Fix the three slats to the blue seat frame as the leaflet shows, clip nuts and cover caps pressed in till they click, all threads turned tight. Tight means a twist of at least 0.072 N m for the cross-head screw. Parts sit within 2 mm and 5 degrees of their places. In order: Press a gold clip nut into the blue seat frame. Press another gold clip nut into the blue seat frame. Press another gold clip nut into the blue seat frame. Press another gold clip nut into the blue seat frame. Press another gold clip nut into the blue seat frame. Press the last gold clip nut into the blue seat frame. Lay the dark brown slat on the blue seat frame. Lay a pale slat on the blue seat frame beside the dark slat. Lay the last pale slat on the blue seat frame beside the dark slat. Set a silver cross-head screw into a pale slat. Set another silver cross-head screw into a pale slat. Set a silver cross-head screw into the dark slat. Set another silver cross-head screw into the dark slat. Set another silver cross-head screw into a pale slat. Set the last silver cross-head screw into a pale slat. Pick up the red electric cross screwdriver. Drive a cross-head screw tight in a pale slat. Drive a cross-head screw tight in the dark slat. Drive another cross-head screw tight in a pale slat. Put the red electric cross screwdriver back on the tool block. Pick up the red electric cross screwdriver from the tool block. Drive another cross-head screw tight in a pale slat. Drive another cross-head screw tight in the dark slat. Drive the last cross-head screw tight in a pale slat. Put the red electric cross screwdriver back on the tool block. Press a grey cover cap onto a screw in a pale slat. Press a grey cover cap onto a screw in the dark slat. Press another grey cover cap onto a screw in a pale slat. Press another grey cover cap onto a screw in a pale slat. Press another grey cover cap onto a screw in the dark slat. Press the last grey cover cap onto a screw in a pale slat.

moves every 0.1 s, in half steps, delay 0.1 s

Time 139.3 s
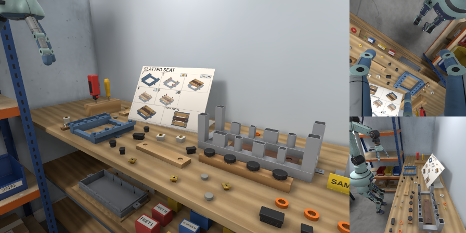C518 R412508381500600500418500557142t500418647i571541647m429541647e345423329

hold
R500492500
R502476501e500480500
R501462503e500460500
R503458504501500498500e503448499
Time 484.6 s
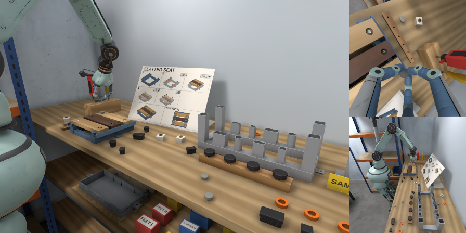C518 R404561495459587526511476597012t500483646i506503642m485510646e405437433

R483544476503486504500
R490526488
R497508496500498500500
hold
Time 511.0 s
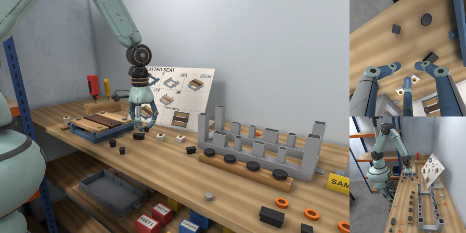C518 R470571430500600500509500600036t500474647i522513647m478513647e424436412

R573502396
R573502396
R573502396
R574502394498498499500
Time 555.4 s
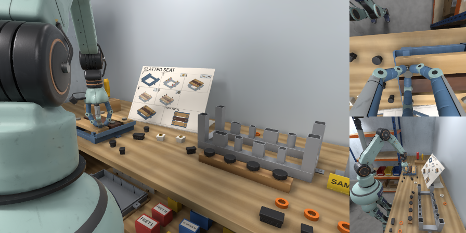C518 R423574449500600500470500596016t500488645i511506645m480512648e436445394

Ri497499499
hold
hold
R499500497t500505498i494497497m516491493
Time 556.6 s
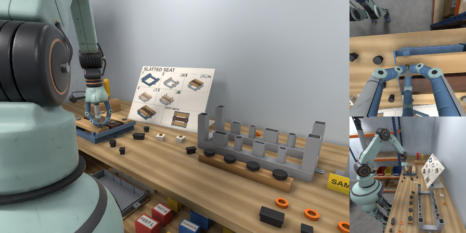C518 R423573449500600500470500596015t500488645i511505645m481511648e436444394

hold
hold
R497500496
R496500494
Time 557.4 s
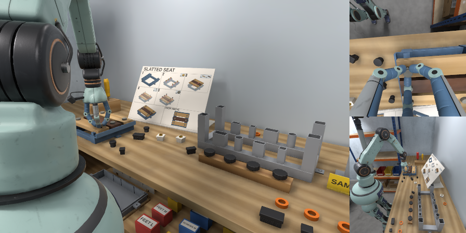C518 R422573447500600500470500596015t500488646i511505645m481511648e436443393

R500504500
R500504500
R500504500
R500504500t500505497
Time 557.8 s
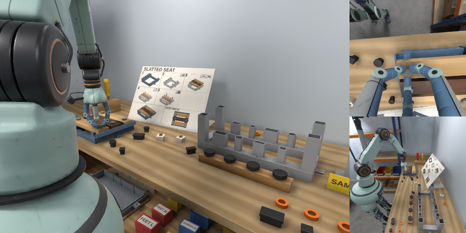C518 R422574447500600500470500596015t500488646i511505645m481511648e436444394

Rt500506497i494500498m512491494
Rt500507496i493499497m514491493
hold
hold
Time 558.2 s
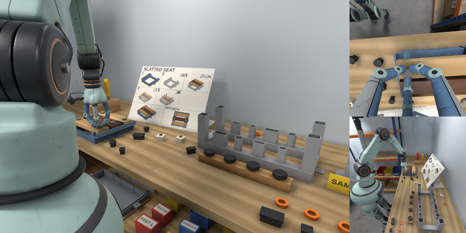C518 R422574447500600500470500596015t500488645i511505645m481510648e435444394

R500504500t500504498i495500499m512492495
R500506500t500503499i497501500m508494497
Rt500501500i499500500m503498499
Rt500499500i500500499m499501500
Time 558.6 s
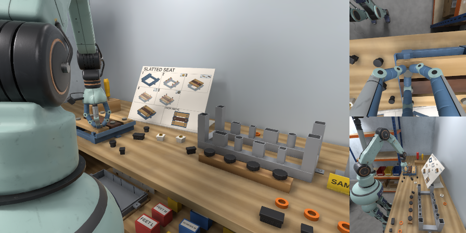C518 R422574447500600500470500596015t500488646i512506645m481510648e435444394

Rt500498499i502501499m497502500
Rt500496499i504503499m495503500
Rt500489500i510507501m492505500
Rt500487500m491505500
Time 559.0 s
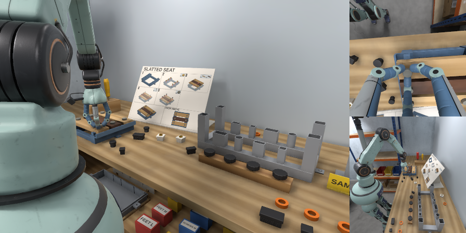C518 R422574447500600500470500596021t500483645i515507644m480511646e435444394

Rt500491501i506504502m491505501
Rt500497501i502502501m493504501
R500500500t500501501m495503501
R500498500t500501500i500501500m500501500
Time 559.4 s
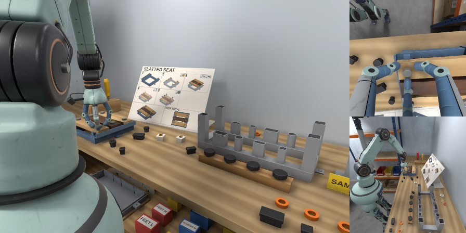C518 R422574447500600500470500596038t500473646i521512646m474515646e435444394

R500496500t500501499i498499499m504498499
R500494500t500501499
hold
Rt500498501i502501501m500500501
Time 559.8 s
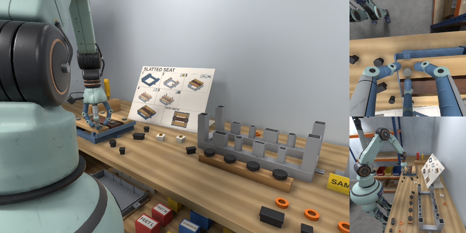C518 R422573447500600500470500596035t500475646i520511645m476514645e436443393

Rt500501500i499500500m500500501
hold
Rt500499500i501501500m499500500
R500494500t500499501i503501501m502499500
R500488500
R502486501
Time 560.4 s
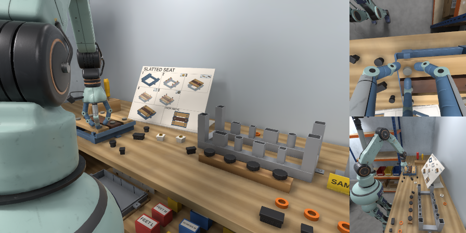C518 R422572447500600500470500596037t500474647i522512646m476514646e436443393

R503488504t500506500i495498500m504498500
R504492506t500513500i490494500m510494500
R504496504t500513500i490494500
Rt500506500i494496500m510494500
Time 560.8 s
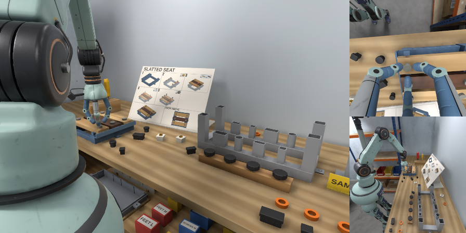C518 R422570448500600500470500596023t500482647i517510647m482510647e436442392

Rt500504500i495497500m504497500
Rt500502499i499500499m501500499
Rt500506498i495497498m504498498
R500502500t500501500i499500500m501500500
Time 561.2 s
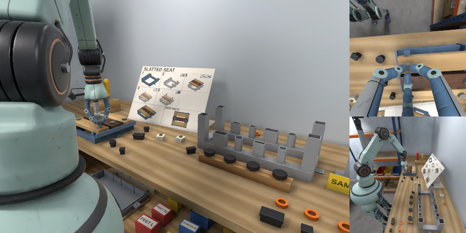C518 R422570448500600500470500596009t500489646i511506646m489507646e436442392

Rt500503499i496498499m504497499
R500502500t500505497i493496496m507496496
R500504500t500499501i500500501m500500501
R500506500
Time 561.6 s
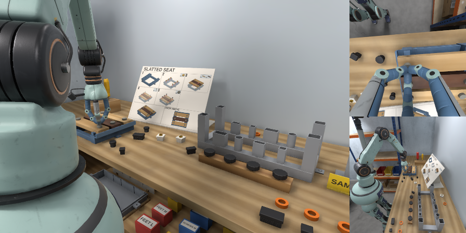C518 R422571448500600500470500596000t500492645i507504644m493504644e436442392

R500510500t500497502
R500514500
R500518500t500499500
R500524500
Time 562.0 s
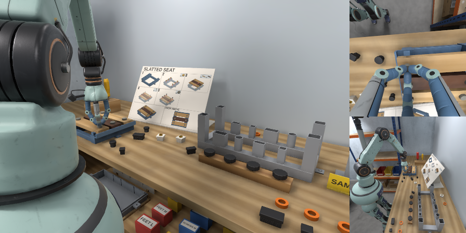C518 R422572448500600500470500596005t500489647i509505646m490505646e436443393

R500528500t500499500i501501501
R501530498i502502501
Ri502502502
Ri501502501
Rt500503499i497499499m504498499
Rt500506497i493496497m508496496
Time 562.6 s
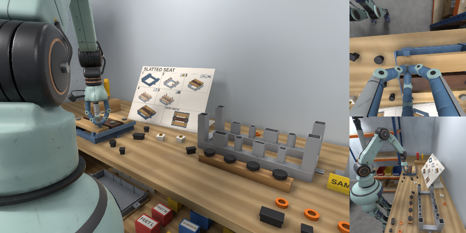C518 R422572448500600500470500596006t500489646i509505645m490505645e436443393

R500522500t500508497i491495496m510495495
R500516500
R501510498
R500506500t500506497
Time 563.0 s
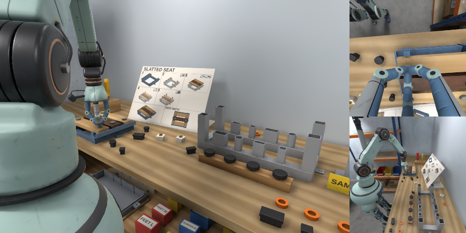C518 R422573448500600500470500596000t500492645i507504644m495503643e436444393

R501500503t500497501i503502503m495503503
hold
R499500502
Rt500499501i503503502m497502502
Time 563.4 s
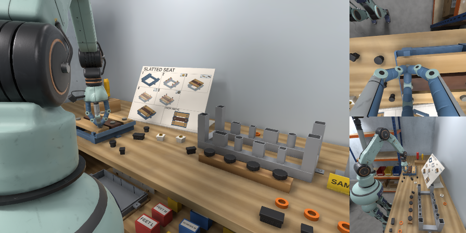C518 R422572448500600500470500596003t500489646i507504645m492504645e436443393

R500500500i504503502m497502502
Ri504504502
Ri504503502m497502502
Rm497502502
Ri503502502m497502502
Ri500500501
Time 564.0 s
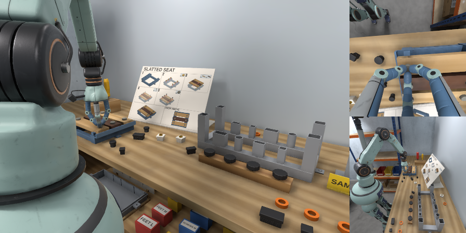C518 R423572448500600500470500596007t500488647i511507647m491505646e436443393

R499504502i499499500
R500506504i498498499m497503502
hold
hold
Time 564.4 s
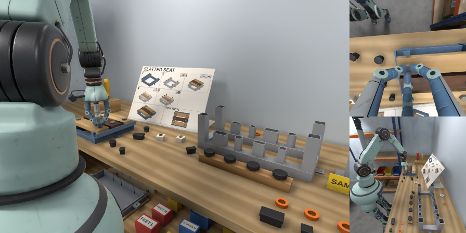C518 R423572448500600500470500596007t500488647i512507648m491504646e436443393

R499510502i498499499m496504503
R500512500
R500516500i497499498m495505503
R500518500
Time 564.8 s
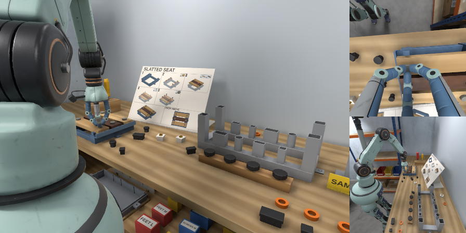C518 R423572448500600500470500596007t500488647i511506647m491504646e436444394

R500522500t500501499
R500524500m494506504
R500524500
Rm494507506
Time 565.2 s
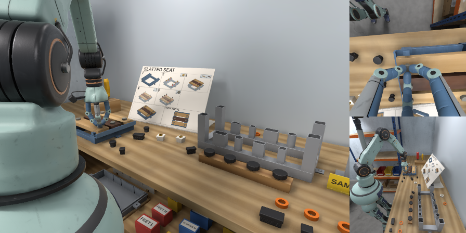C518 R423573449500600501470499596006t500488646i511505646m492504644e436444394

Ri497500500
Rm493508507
R498522499t500502500m492509507
R498510499
R500498500t500494500i503505500m485514507
R499482502t500480500i516511499m471521504
R501464503t500479500i520512499m469521501
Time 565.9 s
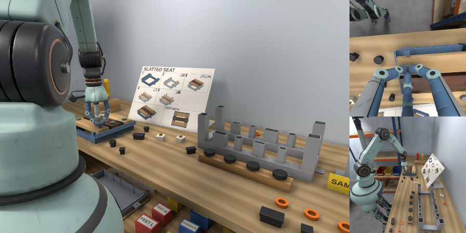C518 R423572448500600500470500596015t500486646i511508646m485511649e436443393

R504436504i515508500m488505497
R508416511i508503501m501496497
R511410514m507493498
R512416515
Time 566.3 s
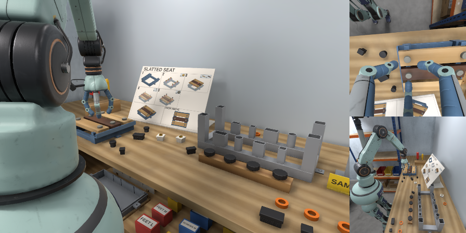C518 R423560450500600500470500596054t500468646i528517646m466521648e438438388

R511434514
R507458508
R504480504
R502494501
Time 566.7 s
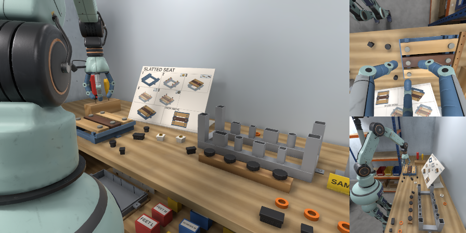C518 R426545453500600500470500596051t500467646i529517647m471517647e440433382

R500500500
hold
hold
hold
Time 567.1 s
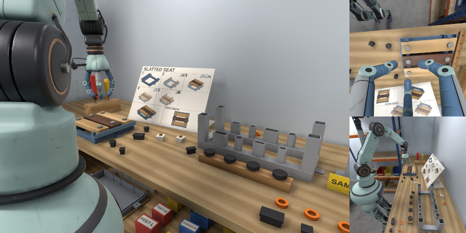C518 R426544453500600500470500596051t500467646i529517647m471517647e440433382

hold
hold
hold
hold
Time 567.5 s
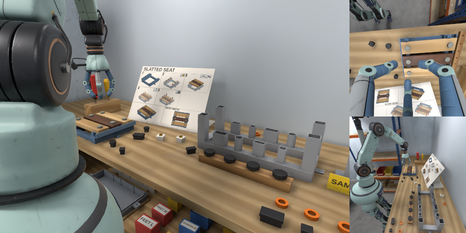C518 R426544453500600500470500596051t500467646i529517647m471517647e440433382

done
